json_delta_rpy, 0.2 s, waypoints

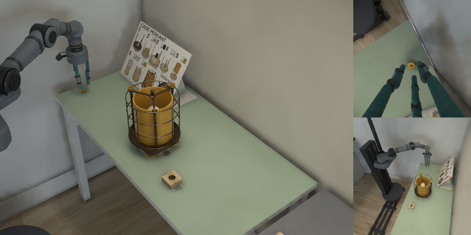R 630 338 54, 1 0 -100, -22 97 -1, 40. Base. Camera -99 -1427 1333, 46 62 -63, 80 -60 -1

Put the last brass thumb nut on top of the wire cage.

{"arm": {"position": {"x": 1.0, "y": 0.5, "z": -6.4}, "rotation": {"roll": 0.3, "pitch": -0.2, "yaw": 0.0}}, "base": {"forward": 0.0, "left": -0.1, "turn_left": 0.0}}
